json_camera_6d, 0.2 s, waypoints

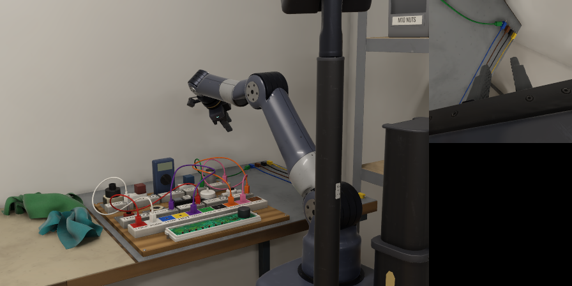R 50 -68 1815, 42 58 70, -5 -76 65, 34. Base. Camera 547, -3 -98 -22
{"arm": {"position": [0.050, -0.068, 1.815], "rotation": [-0.907, 0.311, 0.284, -0.054, -0.756, 0.652], "gripper": 0.034}, "base": [0.000, 0.000, 0.000]}

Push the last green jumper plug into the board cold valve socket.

{"arm": {"position": [0.064, -0.055, 1.847], "rotation": [-0.858, 0.487, 0.161, -0.268, -0.694, 0.668], "gripper": 0.034}, "base": [0.000, 0.000, 0.000]}
